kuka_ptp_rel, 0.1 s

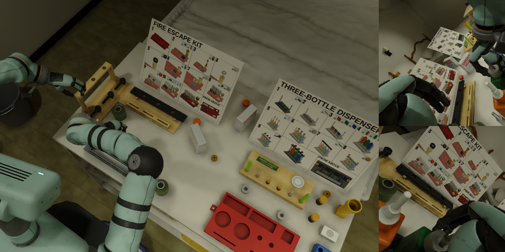R joints 128 20 -97 98 110 -100 152, 470 87 152, 0 0 -100, 96 -28 0, 23, tips 7 21 104, 21 55 105, 6 57 105. L joints 78 101 -50 117 134 -54 -1, 491 253 264, 14 -16 -98, -63 75 -21, 27, tips 12 -20 104, 20 -58 105, 5 -59 105. Torso joints 170. Base. Camera 203 -406 1192, 38 25 -89, 54 -84 0

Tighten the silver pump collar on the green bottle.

R: PTP_REL {A1 0.90, A2 -0.85, A3 -0.90, A4 -0.84, A5 1.68, A6 -0.52, A7 2.61}
R: GRIP(7.9)
R: SET_thumb({thumb_x 1.2, thumb_y 0.4, thumb_z -1.2})
R: SET_index({index_x -0.5, index_y 0.3, index_z -1.0})
R: SET_middle({middle_x -0.1, middle_y 0.0, middle_z -1.0})
L: GRIP(26.8)
